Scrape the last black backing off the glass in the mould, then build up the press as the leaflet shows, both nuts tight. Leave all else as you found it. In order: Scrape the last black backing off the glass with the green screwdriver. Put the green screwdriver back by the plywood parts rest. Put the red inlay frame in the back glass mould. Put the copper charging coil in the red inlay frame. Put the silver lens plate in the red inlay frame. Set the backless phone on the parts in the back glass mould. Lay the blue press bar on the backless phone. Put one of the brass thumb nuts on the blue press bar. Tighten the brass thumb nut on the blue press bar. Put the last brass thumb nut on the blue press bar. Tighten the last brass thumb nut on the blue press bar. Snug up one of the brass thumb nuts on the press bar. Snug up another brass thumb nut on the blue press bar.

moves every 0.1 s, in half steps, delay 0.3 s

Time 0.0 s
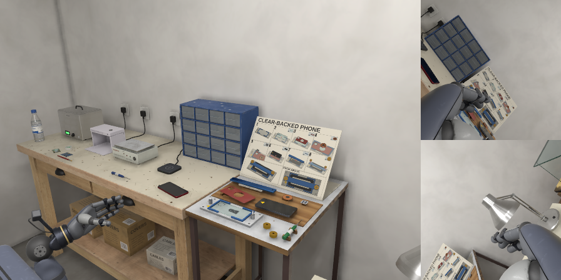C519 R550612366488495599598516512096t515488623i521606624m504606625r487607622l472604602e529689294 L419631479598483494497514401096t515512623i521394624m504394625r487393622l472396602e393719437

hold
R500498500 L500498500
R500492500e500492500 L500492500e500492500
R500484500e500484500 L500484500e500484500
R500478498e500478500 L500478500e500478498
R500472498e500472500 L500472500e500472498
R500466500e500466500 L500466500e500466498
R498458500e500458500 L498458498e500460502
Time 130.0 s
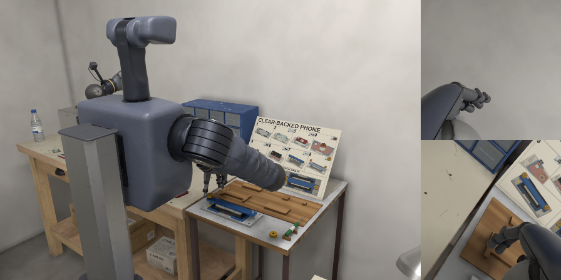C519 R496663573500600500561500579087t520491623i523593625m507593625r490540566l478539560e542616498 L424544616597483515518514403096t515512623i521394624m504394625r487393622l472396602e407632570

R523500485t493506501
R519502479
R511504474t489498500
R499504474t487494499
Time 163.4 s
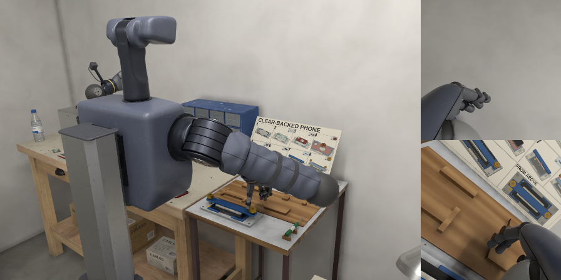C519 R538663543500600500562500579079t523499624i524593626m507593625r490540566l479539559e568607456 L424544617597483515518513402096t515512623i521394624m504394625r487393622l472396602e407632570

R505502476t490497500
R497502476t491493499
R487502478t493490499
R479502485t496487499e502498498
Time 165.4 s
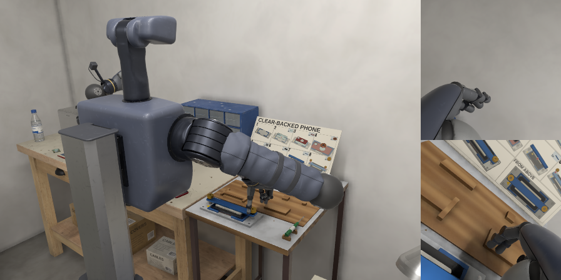C519 R536663537500600499561500579084t522495624i524593626m507593625r490540566l479539559e569606452 L424544616597483515518514403096t515512623i521394624m504394625r487393622l472396602e407632570

R513500520t493511501
R518500511t493506500
R520500501t493500500
R520500495t496497500
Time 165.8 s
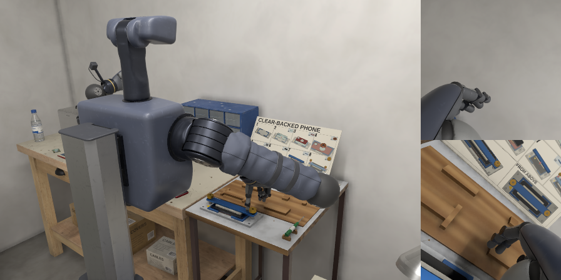C519 R536663542500600500562500579072t520506625i524593626m507593625r490540566l479539559e568607456 L424544616597483515518513403096t515512623i521394624m504394625r487393622l472396602e407632570

R518500489t497494500
R513500483t498493500
R505500480t498492499
R499500476t499491499
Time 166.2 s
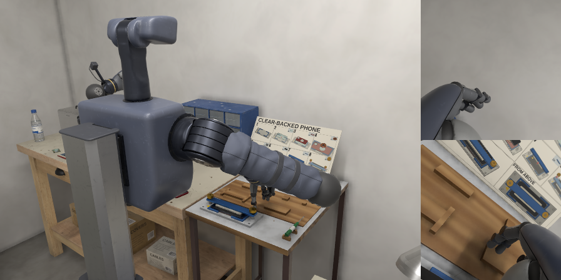C519 R540663542500600500562500578070t515509625i524593626m507593625r490540566l479539559e569606454 L424544616597483515518514403096t515512623i521394624m504394625r487393622l472396602e407632570

R489500478t499490499
R481500485t501489499
R476500495t504489499
R472500503t506490499
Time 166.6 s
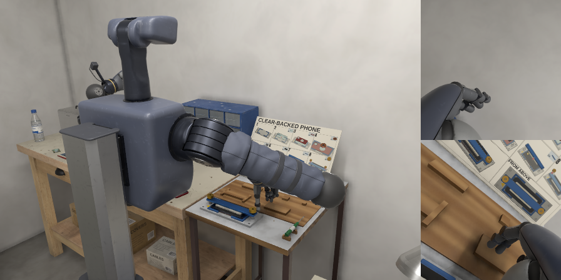C519 R542663538500600500562500578072t511507625i524593626m507593625r490540566l479539559e570605450 L425544616597483515518514402096t515512623i521394624m504394625r487393622l472396602e407632570

R470500513t509492499
R475498521t512497500e495506530
R485498527t513502501
R499498528t512506502
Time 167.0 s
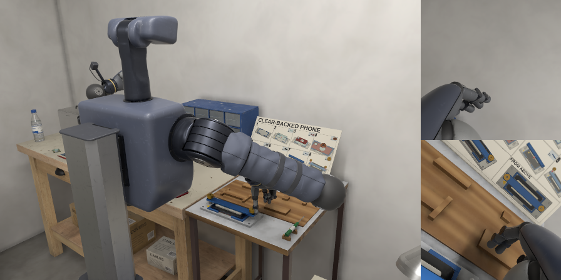C519 R538663537500600500562500579084t506495623i524593626m507593625r490540566l479539559e569607451 L425544616597483515518514402096t515512623i521394624m504394625r487393622l472396602e408632570

R511498526t506509501
R519498517t501509501
R520500503t498508501
R522500493t496506501
